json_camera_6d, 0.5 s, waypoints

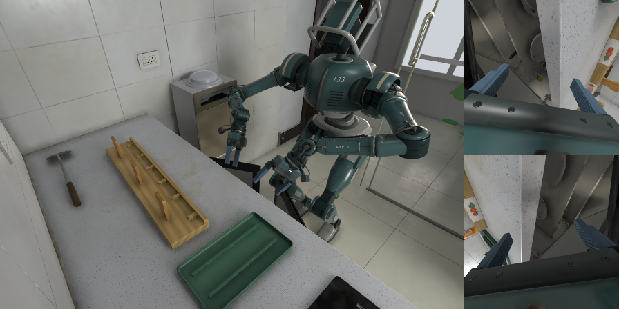R -3 34 1113, -20 98 -8, 26 13 96, 110. L 131 117 980, -64 69 34, -75 -44 -50, 110. Base. Camera 1057, -3 -81 -58
{"right": {"position": [-0.003, 0.034, 1.113], "rotation": [-0.943, -0.171, 0.285, 0.264, 0.133, 0.955], "gripper": 0.110}, "left": {"position": [0.131, 0.117, 0.980], "rotation": [0.189, 0.574, -0.797, -0.747, -0.443, -0.496], "gripper": 0.110}, "base": [0.000, 0.000, 0.000]}

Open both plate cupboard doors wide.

{"right": {"position": [0.021, 0.014, 1.185], "rotation": [-0.913, -0.213, 0.349, 0.337, 0.092, 0.937], "gripper": 0.110}, "left": {"position": [0.192, 0.134, 1.006], "rotation": [0.260, 0.556, -0.789, -0.765, -0.381, -0.520], "gripper": 0.110}, "base": [0.000, 0.000, 0.000]}
